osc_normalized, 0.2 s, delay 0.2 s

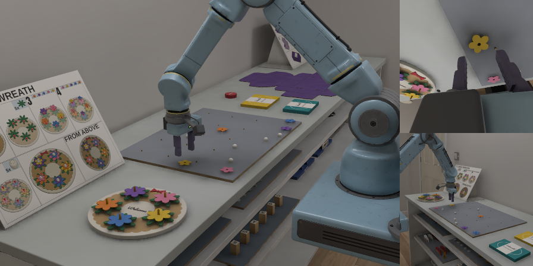R 557 85 58, 0 1 -100, -16 -99 -1, 44. Base. Camera -142 1138 563, 48 -81 -34, -86 -51 -3

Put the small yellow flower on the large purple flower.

[0.000, 0.000, 0.000, 0.000, 0.000, 0.000, -0.23, 0.000, 0.000, 0.000]
